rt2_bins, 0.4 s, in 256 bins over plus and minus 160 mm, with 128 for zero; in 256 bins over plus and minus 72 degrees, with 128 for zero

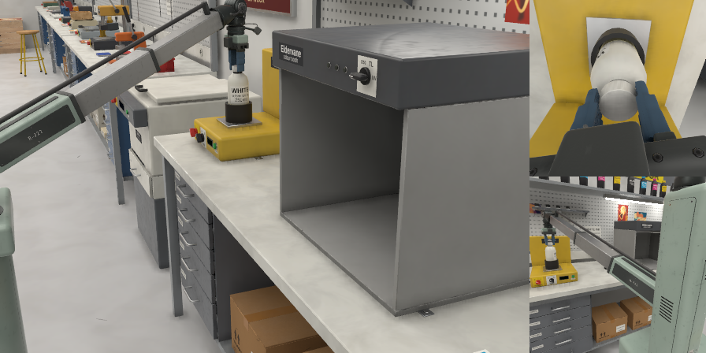R 987 411 306, 0 0 -100, -23 97 0, 41. Camera 219 -1787 662, 35 88 -32, 93 -37 -1

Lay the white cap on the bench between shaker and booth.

0 128 128 132 128 128 127 171
